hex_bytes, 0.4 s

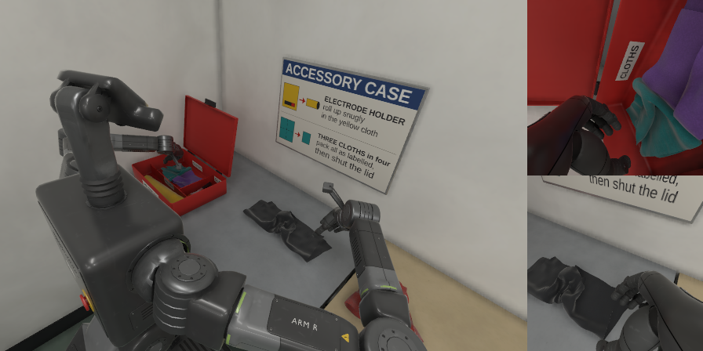R 214 585 593, -48 86 19, 57 14 81, 60, tips 14 9 124, 21 84 125, 4 84 125, -13 85 122, -28 87 109. L -435 669 1110, -59 74 34, -57 -8 -82, 38, tips 15 -20 124, 21 -73 125, 4 -73 126, -12 -74 121, -28 -76 109. Base. Camera 1559, 3 55 83, 100 -5 0

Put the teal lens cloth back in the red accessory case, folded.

8008008008008008005F78008008008008008008008008008008008008008008007F27EF87784C8147E19AD800800800800800800800800800800800800800800800800800800
